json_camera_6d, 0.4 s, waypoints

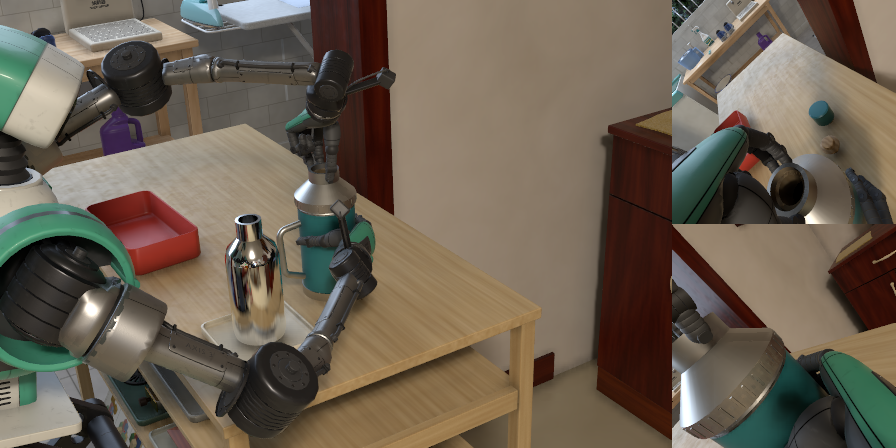R -14 13 1666, -61 -10 79, 77 -32 55, 96, tips 16 -10 123, 22 106 124, 5 101 127, -12 101 123, -28 99 105. L -22 -96 1614, 6 90 43, 42 36 -83, 48, tips 12 -16 124, 24 -79 125, 6 -78 125, -10 -43 56, -22 -42 51. Base. Camera 834, -6 -90 -42
{"right": {"position": [-0.014, 0.013, 1.666], "rotation": [-0.196, -0.942, -0.271, 0.768, -0.319, 0.555], "gripper": 0.096, "thumb": [0.016, -0.010, 0.123], "index": [0.022, 0.106, 0.124], "middle": [0.005, 0.101, 0.127], "ring": [-0.012, 0.101, 0.123], "little": [-0.028, 0.099, 0.105]}, "left": {"position": [-0.022, -0.096, 1.614], "rotation": [0.903, -0.229, 0.362, 0.425, 0.363, -0.829], "gripper": 0.048, "thumb": [0.012, -0.016, 0.124], "index": [0.024, -0.079, 0.125], "middle": [0.006, -0.078, 0.125], "ring": [-0.010, -0.043, 0.056], "little": [-0.022, -0.042, 0.051]}, "base": [0.000, 0.000, 0.000]}

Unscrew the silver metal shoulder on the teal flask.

{"right": {"position": [-0.014, 0.016, 1.668], "rotation": [-0.197, -0.944, -0.265, 0.769, -0.317, 0.555], "gripper": 0.084, "thumb": [0.013, 0.019, 0.125], "index": [0.021, 0.079, 0.129], "middle": [0.005, 0.088, 0.127], "ring": [-0.012, 0.094, 0.124], "little": [-0.028, 0.100, 0.105]}, "left": {"position": [-0.022, -0.095, 1.616], "rotation": [0.994, -0.091, 0.057, 0.090, 0.421, -0.903], "gripper": 0.056, "thumb": [0.014, -0.010, 0.124], "index": [0.024, -0.084, 0.125], "middle": [0.006, -0.083, 0.125], "ring": [-0.010, -0.042, 0.057], "little": [-0.021, -0.041, 0.051]}, "base": [0.000, 0.000, 0.000]}
